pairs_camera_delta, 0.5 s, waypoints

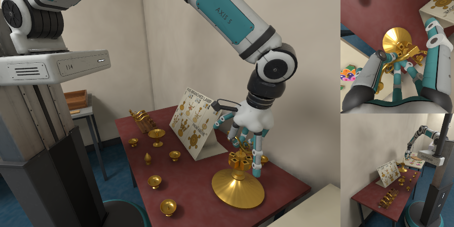R 216 90 502, -3 78 62, 94 -20 29, 6, tips 0 -12 146, 89 -29 145, 6 9 146, -6 9 146, -100 -33 140. Base. Camera 544, -7 -92 -40

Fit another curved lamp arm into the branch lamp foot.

position x=+51 y=+62 z=+2 rotation rx=-0.1 ry=+8.6 rz=+3.4 grip=+3 thumb thumb_x=+0 thumb_y=+26 thumb_z=-19 index index_x=+0 index_y=+0 index_z=+0 middle middle_x=-10 middle_y=-20 middle_z=-15 ring ring_x=+11 ring_y=-21 ring_z=-16 little little_x=+1 little_y=+0 little_z=+0
